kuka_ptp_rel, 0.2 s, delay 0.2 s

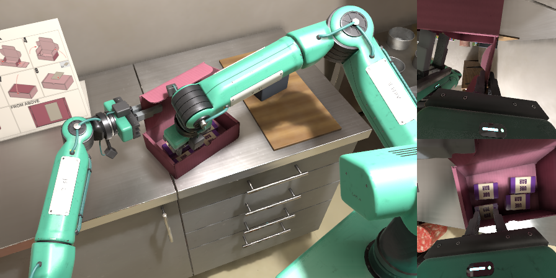R joints 120 9 -104 96 -79 77 -99, 566 63 76, 31 -1 -95, 4 -100 2, 31. L joints 80 39 -68 82 -29 57 -72, 674 73 144, -4 -99 -13, 100 -5 7, 8. Torso joints 446. Base. Camera 48 333 786, 54 -36 -76, -60 -80 -4

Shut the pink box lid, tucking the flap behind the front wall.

R: PTP_REL {A1 -0.99, A2 -0.23, A3 -0.74, A4 0.19, A5 -1.13, A6 -0.87, A7 0.60}
L: GRIP(0.0)
